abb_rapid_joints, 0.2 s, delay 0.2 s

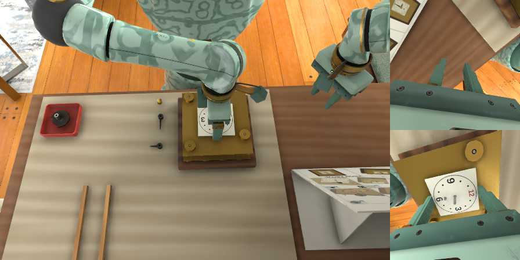R joints 117 7 -104 92 -107 93 -35, 489 24 96, 0 0 -100, 100 0 0, 89. L joints 128 63 -110 122 -113 102 -35, 458 282 132, 1 -1 -100, -86 -51 0, 36. Torso joints 189. Base. Camera 818 -17 706, -44 -2 -90, 2 100 -3
T_ROB_R: MoveAbsJ [117.0,7.0,-103.5,92.4,-106.8,93.0,-35.1], vmax, fine, tool0;
T_ROB_R: g_MoveTo 89.3;
T_ROB_L: MoveAbsJ [128.2,62.9,-109.7,121.7,-113.1,102.1,-34.6], vmax, fine, tool0;
T_ROB_L: g_MoveTo 36.2;
Set_torso [189.0];
Set_base [0.0,0.0,0.0];

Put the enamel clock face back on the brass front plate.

T_ROB_R: MoveAbsJ [117.0,7.1,-103.5,92.6,-106.9,92.8,-34.9], vmax, fine, tool0;
T_ROB_R: g_MoveTo 104.3;
Set_base [0.1,0.1,0.0];
